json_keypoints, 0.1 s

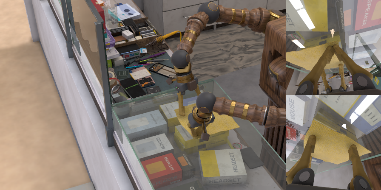R 537 -4 158, -10 33 -94, -96 -29 0, 94. L 584 138 156, 0 -35 -94, 100 0 0, 0. Camera 1174 1350 1365, -24 -76 -61, -94 34 -5
{"right": {"points": [549.6, -42.8, 270.4, 591.6, 12.9, 157.4, 483.0, -20.0, 157.8]}, "left": {"points": [584.3, 179.1, 268.9, 594.3, 137.6, 156.2, 574.3, 137.6, 156.3]}}

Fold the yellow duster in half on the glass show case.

{"right": {"points": [549.1, -42.9, 284.5, 586.5, 11.2, 171.6, 487.2, -18.1, 172.1]}, "left": {"points": [583.4, 179.8, 281.0, 599.7, 138.4, 168.3, 566.7, 138.3, 168.4]}}
